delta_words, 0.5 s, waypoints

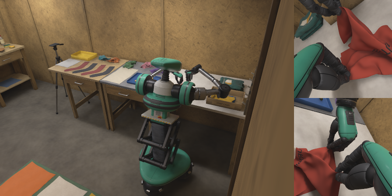R 355 1018 1922, -5 100 8, -35 -9 93, 0, tips 16 39 125, 22 50 126, 4 48 125, -12 47 122, -28 49 110. L 282 1096 2019, 7 100 -3, -93 8 35, 0, tips 13 -41 125, 20 -47 125, 4 -52 127, -12 -47 121, -28 -49 109. Base. Camera 1164, -3 53 85, 100 5 0

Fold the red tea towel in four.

R right 0 open 1t504533484i497481491m501493496r500500500l500500500 L left 8 up 12 ccw 5t506467483i500514493m501511495r500500500l500500500 B500500500
